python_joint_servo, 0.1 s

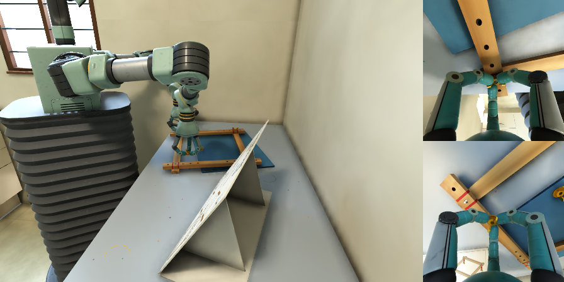R joints 104 40 -128 124 -118 71 -121, 399 -200 57, 0 0 -100, 100 7 0, 15, tips 0 -17 133, 12 7 133, -13 8 132. L joints 91 27 -114 106 -119 79 -36, 459 112 29, 0 0 -100, -6 -100 0, 10, tips 0 15 131, 8 -4 130, -11 -9 132. Torso joints 381. Base. Camera 131 -1026 500, 38 83 -41, 91 -40 1
right.servo_j([1.807, 0.699, -2.230, 2.159, -2.053, 1.233, -2.114])
right.gripper.move(0.015)
right.move_thumb(0.000, -0.017, 0.133)
right.move_index(0.012, 0.007, 0.133)
right.move_middle(-0.013, 0.008, 0.132)
left.servo_j([1.585, 0.467, -1.989, 1.842, -2.078, 1.387, -0.628])
left.gripper.move(0.010)
left.move_thumb(0.000, 0.015, 0.131)
left.move_index(0.008, -0.004, 0.130)
left.move_middle(-0.011, -0.009, 0.132)
torso.move(0.381)
base.move(0.000, 0.000, 0.000)

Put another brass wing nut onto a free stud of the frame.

right.servo_j([1.824, 0.718, -2.283, 2.277, -2.129, 1.219, -2.576])
right.gripper.move(0.000)
right.move_thumb(0.000, -0.010, 0.129)
right.move_index(0.003, 0.002, 0.127)
right.move_middle(-0.004, 0.003, 0.127)
left.servo_j([1.584, 0.469, -1.988, 1.843, -2.079, 1.386, -0.624])
left.gripper.move(0.000)
left.move_thumb(0.000, 0.007, 0.125)
left.move_index(-0.001, -0.009, 0.126)
left.move_middle(-0.004, 0.007, 0.122)
base.move(0.000, 0.000, 0.001)
